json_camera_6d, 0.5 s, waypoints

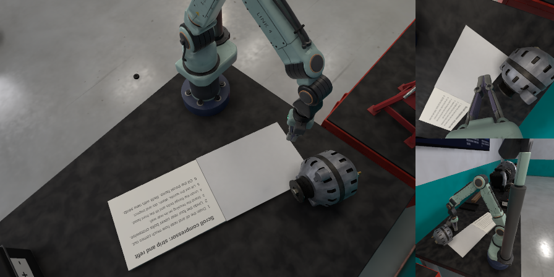R 218 -7 684, 7 43 90, 96 20 -17, 0. Camera 801, -8 -43 -90
{"arm": {"position": [0.218, -0.007, 0.684], "rotation": [0.252, -0.883, 0.397, 0.965, 0.198, -0.173], "gripper": 0.000}}

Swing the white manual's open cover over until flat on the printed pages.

{"arm": {"position": [0.268, 0.021, 0.763], "rotation": [0.546, -0.774, 0.321, 0.834, 0.467, -0.294], "gripper": 0.000}}
